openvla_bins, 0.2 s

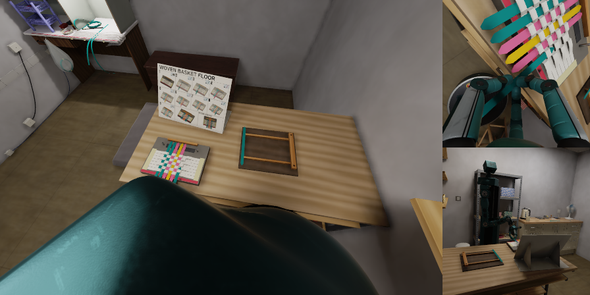R -228 195 731, 12 2 99, 94 -32 -11, 10, tips 0 -16 152, 7 4 148, -13 7 152. Base. Head 44 58. Camera 766, 0 -53 -85

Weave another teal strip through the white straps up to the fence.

128 128 128 128 128 128 0 128 128 128 128 128 128 128 128 128 128 128 128 128 128
